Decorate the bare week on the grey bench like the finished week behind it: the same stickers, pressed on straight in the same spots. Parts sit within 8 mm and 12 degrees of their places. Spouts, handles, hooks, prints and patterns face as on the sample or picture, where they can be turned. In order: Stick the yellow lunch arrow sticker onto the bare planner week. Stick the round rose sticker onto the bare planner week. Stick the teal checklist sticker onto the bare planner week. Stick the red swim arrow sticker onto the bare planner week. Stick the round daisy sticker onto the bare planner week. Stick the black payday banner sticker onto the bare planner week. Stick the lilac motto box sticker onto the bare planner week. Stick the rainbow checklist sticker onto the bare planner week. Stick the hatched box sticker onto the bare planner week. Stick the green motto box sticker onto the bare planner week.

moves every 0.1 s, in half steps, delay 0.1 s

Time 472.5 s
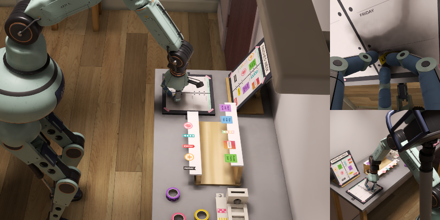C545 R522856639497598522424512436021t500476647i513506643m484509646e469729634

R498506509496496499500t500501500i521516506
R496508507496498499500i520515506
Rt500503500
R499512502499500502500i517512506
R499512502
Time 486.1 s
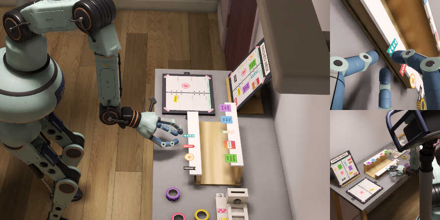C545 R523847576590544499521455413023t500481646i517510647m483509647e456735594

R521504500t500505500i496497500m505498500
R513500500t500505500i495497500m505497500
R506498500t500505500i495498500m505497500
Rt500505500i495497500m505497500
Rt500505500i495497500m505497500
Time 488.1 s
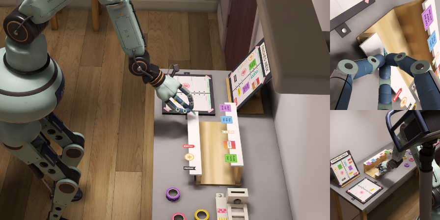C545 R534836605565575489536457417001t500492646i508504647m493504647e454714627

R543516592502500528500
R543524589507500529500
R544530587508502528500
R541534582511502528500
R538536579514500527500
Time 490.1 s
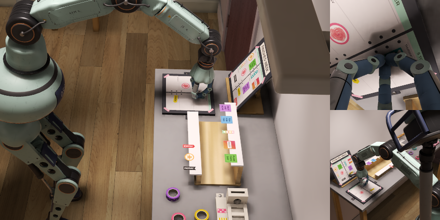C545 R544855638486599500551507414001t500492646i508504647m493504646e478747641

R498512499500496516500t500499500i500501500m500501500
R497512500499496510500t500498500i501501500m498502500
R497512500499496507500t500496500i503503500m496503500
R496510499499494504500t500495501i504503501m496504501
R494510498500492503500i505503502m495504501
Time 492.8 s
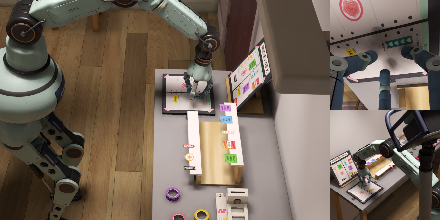C545 R539850634488599492568502427032t500480647i527517650m482510647e475739641

R442482432489496467500t500501500i495496498
R439488427493498465500
R439490427496500465500t500501500i499499499m501499499
R446492428500502466500t500499501i499500501m498501501
R455494430503502466500i500500501
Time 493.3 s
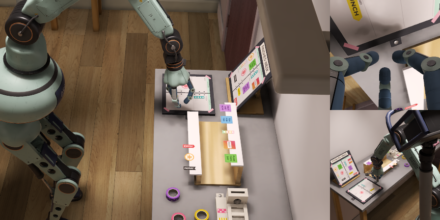C545 R523845613524596484564472429021t500481646i517510646m485508645e456714632

R467498430506504465500
R479500429509504465500
R491502427510506467500
R497504426510506467500
R502506430510506467500
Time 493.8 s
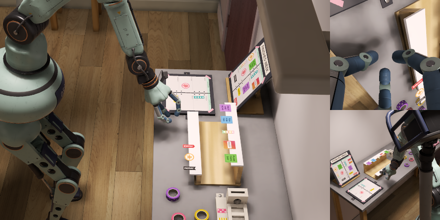C545 R517844595550586488551460424024t500480647i518510647m483510647e452713621

R503508432513506466500
R505508433513504466500
R503508434513504466500
R505508436513502466500
R505506439513502466500
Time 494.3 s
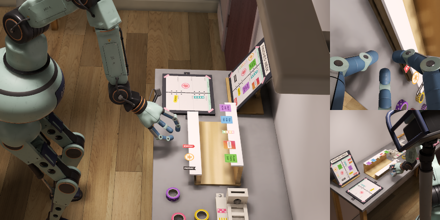C545 R519845577574567494534455417024t500480647i518510647m483510647e453722603

R503506444512500468500
R502506454511500472500
R502504473506500484500
R499502492501500493500
hold
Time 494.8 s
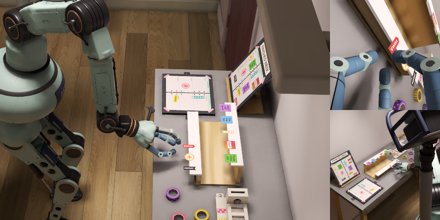C545 R520846564588547499522456413024t500480647i518510647m483510647e452734589

hold
R516504500500500497500
R530508502500500494500t500506500i496497500m505498500
R531510503
R526506501t500506500i495497500m505497500
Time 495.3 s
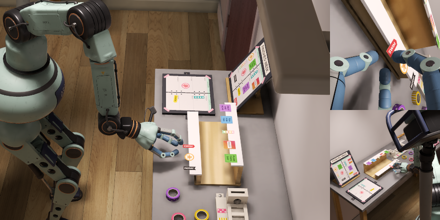C545 R523847564590544499521455413022t500482647i517510647m484509647e453737588

R516502500t500506500i495497500m505497500
R508498499t500506500i495497500m505497500
Rt500506500i495497500m505497500
R503500500t500506500i495497500m505497500
Ri499500499m505497499
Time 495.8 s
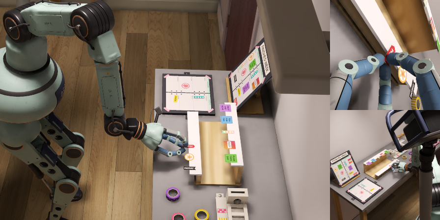C545 R527847564590544499521455413003t500492647i510505647m492505647e455738589

R501500498t500503498i496498498m503498498
Ri496498497
hold
R500498500
R497486500502500504500
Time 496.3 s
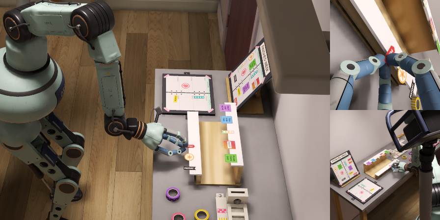C545 R527847564590544499521455413001t500492647i509505647m493504647e455738589

R496472502502502510500
R492460506507510516500
R488458514512520520500
R488464524516526521500
R487474531517526520500
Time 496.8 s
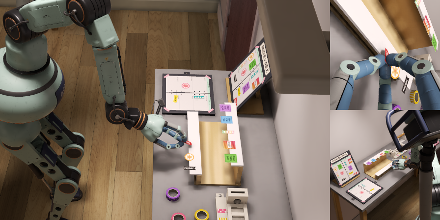C545 R525840565584553495518462409001t500493647i509505647m493504647e452727596

R489482538518526518500
R491490545520526520500
R493494549520526520500
R493496552517526520500
R491498553517526520500
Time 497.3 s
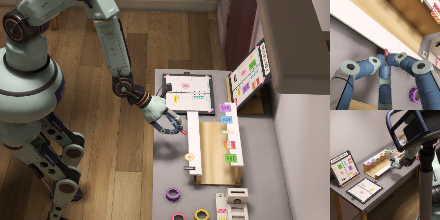C545 R522836577569571486498483402001t500493647i509505647m493504647e449713613

R491498553518528518500
R493498554518528518500
R493500554518528518500
R493500552517528517500
R493500552514530517500
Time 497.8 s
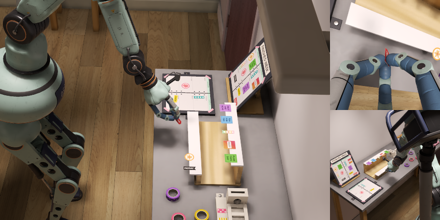C545 R519836592552584483473497404001t500493647i509505647m493504647e448709624

R493498552514530517500
R491500553514530517500
R493504552514530517500
R497506550513532516500
R497510547513532516500
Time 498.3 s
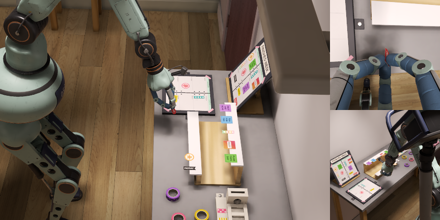C545 R517836605535592483450503414001t500493647i509505647m493504647e448707630

R499514541511532518500
R500520537511532518500
R503524534511530518500
R505530531510530519500
R508534531509530518500
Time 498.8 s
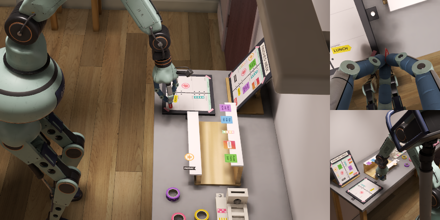C545 R516841617513598487424501435001t500493647i509505647m493504647e456714635

R506536534508526515500
R504536538511520512500
R503532537513510506500
R501530533514504502500
R499528526514500499500
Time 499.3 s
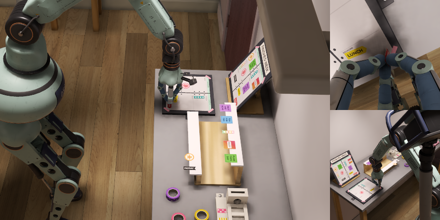C545 R517851627500600495414498450001t500493647i509505647m493504647e463722636

R500524518514500499500
R499514510510500501500
hold
R500500500
hold
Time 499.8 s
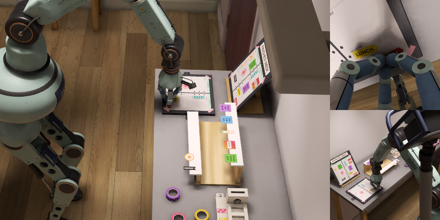C545 R517855630500600504414502450001t500493647i509505647m493504647e465724635

hold
R498502499506496500500
R498504496514492499500
R498508493520492501500
R498514493523494501500t500502499i498499499m502499499
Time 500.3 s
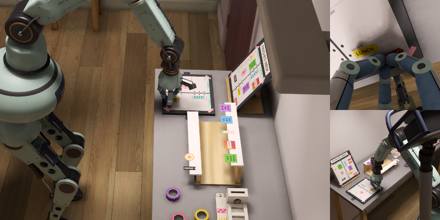C545 R517855630500599510415506447001t500493647i509505646m493504647e465725632

R498514496523496501500t500501500i499500500m501500500
R499512502517496501500t500499500i502501501m499501500
R500510503512496502500t500498500i503502501m498502500
R499510502507496501500t500499500i502501501m499501500
R497510503504494501500t500497500i504502501m498502500
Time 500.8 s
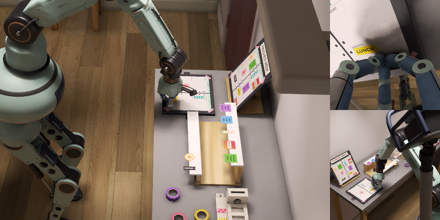C545 R517856629499597525417513445001t500492647i508505645m492504646e466727628

R498510506502494501500t500496500i505503502m497503500
R499508504499494502500t500495501i506504503m497503501
R497508503497494500500t500492501i509505504m494505501
R499506504497492500500t500491502i510506505m494506502
R498506506499492502500t500491502i512507505m494507502
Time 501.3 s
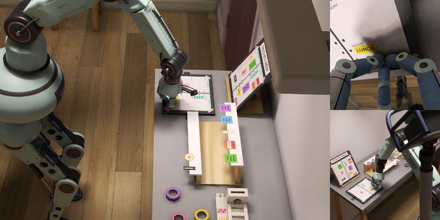C545 R517856630498597525421513440005t500489645i509504643m490504645e467728628

R499506504497492500500i512509506m497504502
R499506502497494500500t500493501i515511506m496503501
R497506503498492499500t500493501i516512506m496503501
R496508505498490499500t500495500i520514506m493504501
R496508505497490500500t500500499i520515506m496502500
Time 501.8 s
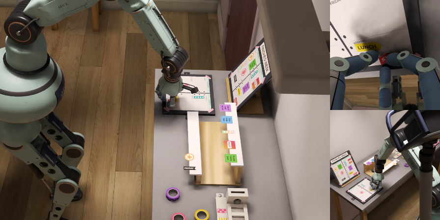C545 R517856631496597523426513434020t500478647i512506644m484510647e467727629

R496508507494492500500t500500499i523517505m497501499
R496508507i524517506
R496508507497500500500i523517506
R497508503497500500500i523516506
Ri522516506
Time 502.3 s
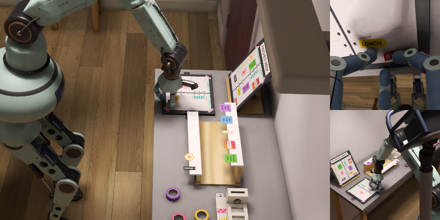C545 R516856632496598519429511431028t500478646i519511644m480511646e466726631

Ri522515506
Ri521515506
hold
R498508499i521515506
R498492496498498499500i521514506
